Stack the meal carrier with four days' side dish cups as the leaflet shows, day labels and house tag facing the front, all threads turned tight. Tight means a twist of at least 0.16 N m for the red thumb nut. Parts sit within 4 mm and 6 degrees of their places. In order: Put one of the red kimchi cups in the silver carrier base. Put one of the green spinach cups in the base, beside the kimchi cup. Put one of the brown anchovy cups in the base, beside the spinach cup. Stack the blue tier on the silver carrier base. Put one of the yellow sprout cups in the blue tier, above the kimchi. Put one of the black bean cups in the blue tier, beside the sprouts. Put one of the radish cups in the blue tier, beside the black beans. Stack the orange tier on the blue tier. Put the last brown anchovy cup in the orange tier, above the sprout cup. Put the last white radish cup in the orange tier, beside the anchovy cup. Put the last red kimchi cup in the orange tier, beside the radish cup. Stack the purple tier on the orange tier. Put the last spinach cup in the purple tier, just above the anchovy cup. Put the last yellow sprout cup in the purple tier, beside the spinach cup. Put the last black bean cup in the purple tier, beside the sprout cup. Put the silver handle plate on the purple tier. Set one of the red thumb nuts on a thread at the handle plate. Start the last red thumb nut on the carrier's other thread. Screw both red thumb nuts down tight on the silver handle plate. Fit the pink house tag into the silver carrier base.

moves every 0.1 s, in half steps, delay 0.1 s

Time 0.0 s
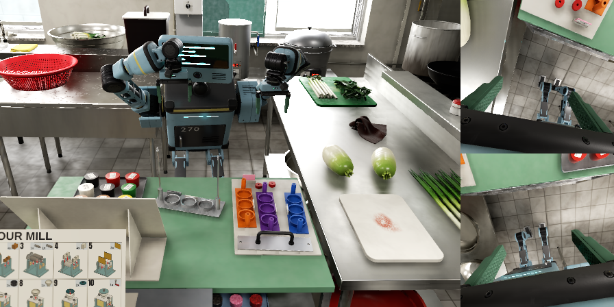C528 R447648634501600500401501487110e382631650 L549659639500600499401500486110e582624705

hold
R500496500 L500496500
R500488502e500486504 L500488502e496486504
R500478502e499474508 L500476502e493472509
R500468502e499466508 L500466502e493460509
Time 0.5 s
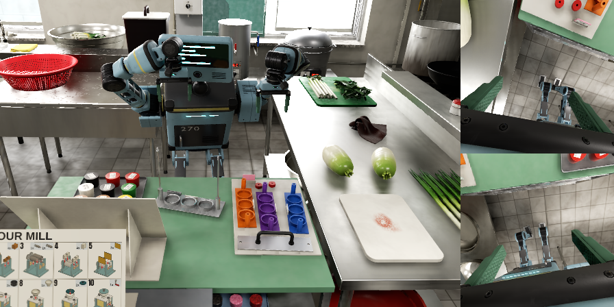C528 R447646634501600500401501487110e382630651 L549657639500600500401500486110e581623705

R498458502e501460508 L500460502e492456507
R500450500498500500500e505454510 L500450500498500500500e490452507
R500446500e507454510 L500446500e488452505
R500450500e505456510 L500450500e490454505
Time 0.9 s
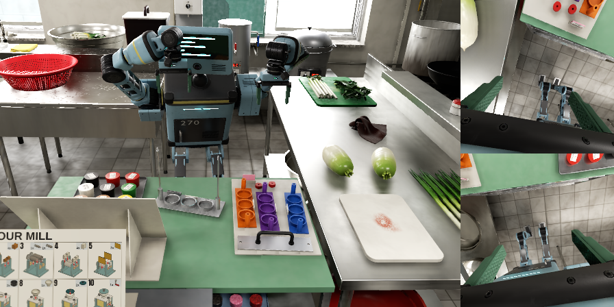C528 R446636635501600499401501487110e382621653 L549647639500600499401500486110e580614707

R500458500e503458508 L500458500e492456503
R500460500e501458508 L500460500e494458502
R500458500e503458508 L500458500e494456502
R500456500e503456508 L500456500e492456503
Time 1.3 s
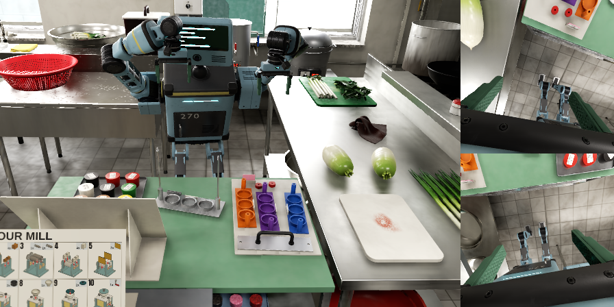C528 R446626635501600499401501487110e383612655 L549638639500600499401500486110e578604708

R500458500e501458508 L500458500e494458504
R500458500e501458508 L500458500e494458504
R500458502e502458506 L500456500e494456504
R500456502e502458506 L500456500e494454504
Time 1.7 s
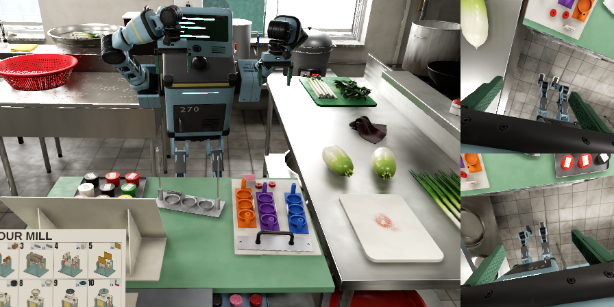C528 R446617635501600499401501487110e384602657 L549628639500600499401500486110e576594708

R500456500e501456508 L500456502498500498500e494454506
R500458500e501456508 L500458502e494454506
R500458502498500500500e501458508 L500458500e494454504
R500458500e501458508 L500458500e492454505
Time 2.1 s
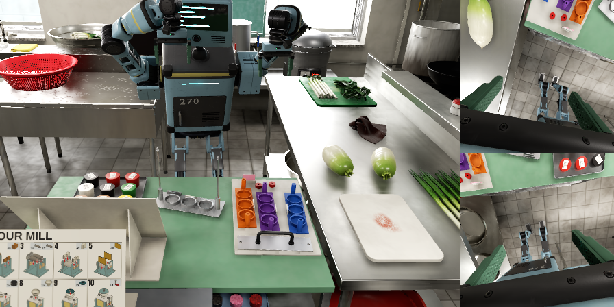C528 R446607635501600499401501487110e384593658 L549619640501600498401501486110e575584710

R500458500e503458508 L500458500e492454505
R500460500e503460508 L500460500e492454503
R500464498e503460508 L500464498e494456502
R500474496502500500500e499464508 L500474498502500500500e496460500
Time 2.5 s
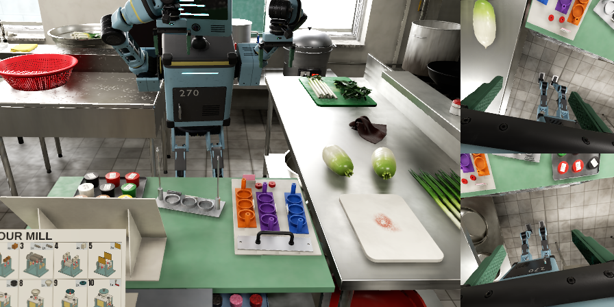C528 R446598635501600498401501487110e385584660 L548609640501600498401500486110e573574711

R502486496e498472506 L502486496e500470496
R502498494502500500500 L502498494502500500500
L502506496
R500500498
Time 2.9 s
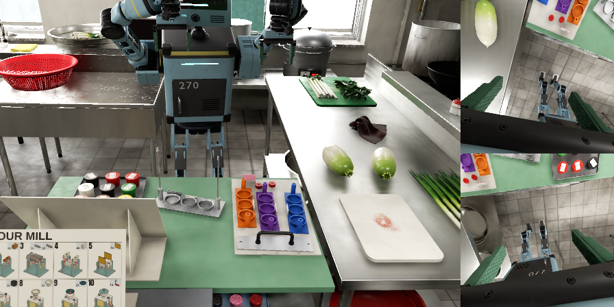C528 R447597634501600500401501487110e385578661 L549608639501600500401501486110e573568710

hold
hold
hold
hold
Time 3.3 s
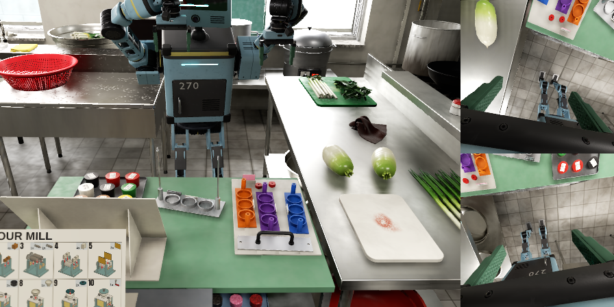C528 R447596634501600500401501487110e385578661 L549607639501600500401501486110e573569710

L502498502
L508496505498498500500
L515494509
L519492511496496500500e505494520
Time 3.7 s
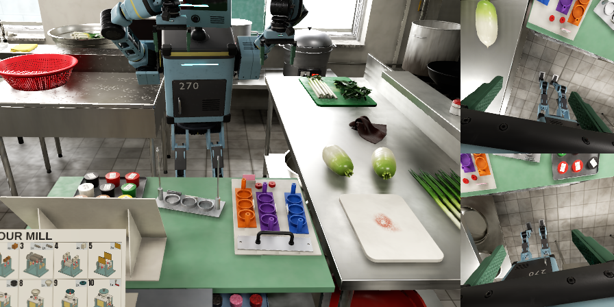C528 R447596634501600500401501487110e385578661 L550607639501600499401500486110e573569710

L525492514496496500500e506492528
L529490518496494500500e508492533
L534490522494494500500e511496535
L538490523494494500500e513496541
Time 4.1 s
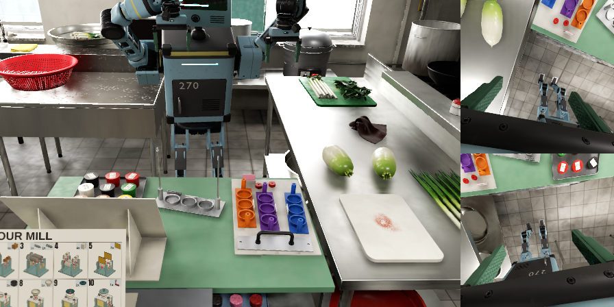C528 R447596634501600500401501487110e385578661 L556606642500600496402500482110e575567716

L540492527494494500500e515500545
L544490531492492501500e516500551
L547496535492492503500e518504555
L547496539490492503500e518506559
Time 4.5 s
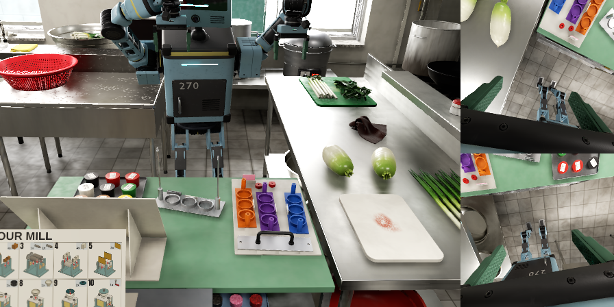C528 R447596634501600500401501487110e385578661 L565604649500600490403498477110e578567725

L547500541492492505500e520508561
L547506543492492507500e520514561
L545508545491492509500e521518565
L541516545491494509500e523526565
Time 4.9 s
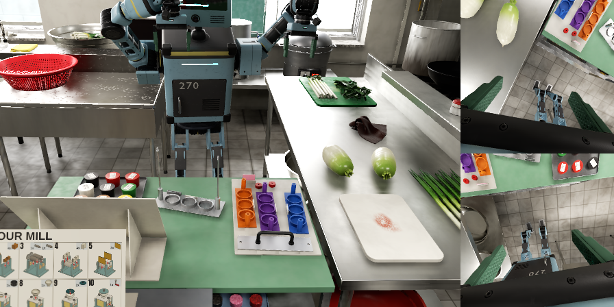C528 R447596634501600500401501487110e385578661 L575605657496599484404492472110e583569739

L537518545491496511500e523528565
L533526544491496511500e522534561
L527530540491498513500e522540559
L521534537491500515500e524544554
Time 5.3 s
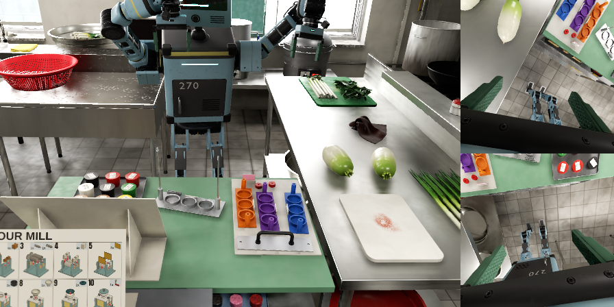C528 R447596634501600500401501487110e385578661 L582610667489596476406482470110e588576753

L514538533489502517500e524548552
R500500500 L508544529489502517500e523554546
L508554525493502515500e527562538
L517566519497500512500e532570526
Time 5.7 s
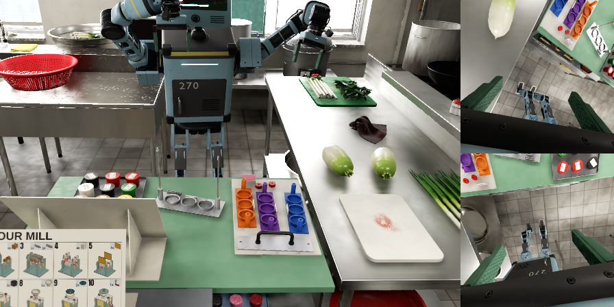C528 R447596634501600500401501487110e385578661 L585619674477592469409468473110e593587764

L523578512501498510500e535578513
L516588505505500508500e536582501
L504586498504504506500e533578490
L491584489504508504500e531574482
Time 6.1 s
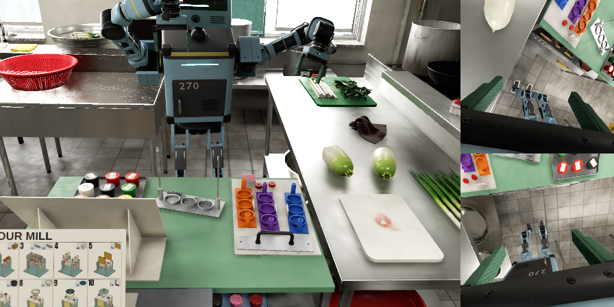C528 R447596634501600500401501487110e385578661 L589636675470590469412461473110e601603767

L481580483504510502500e528570470
L472574478504514500500e525566460
L464566473504516498500e521556458
L460558471504516496500e518550451
